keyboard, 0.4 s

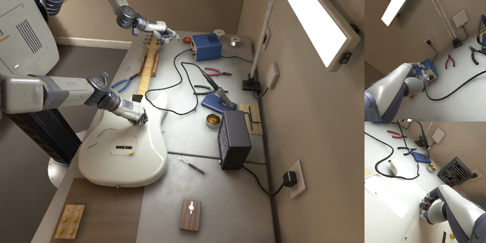R -175 636 487, 0 100 1, 99 0 12, 2, tips 14 36 124, 24 54 125, 6 54 124, -10 43 56, -22 42 51. L -79 578 938, 36 93 9, -90 37 -22, 0, tips 33 -78 94, 29 -110 121, 5 -40 64, -10 -37 59, -22 -37 54. Base. Camera 716, 0 79 61, 100 0 0

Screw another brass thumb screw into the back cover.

R> s1 e47 x2
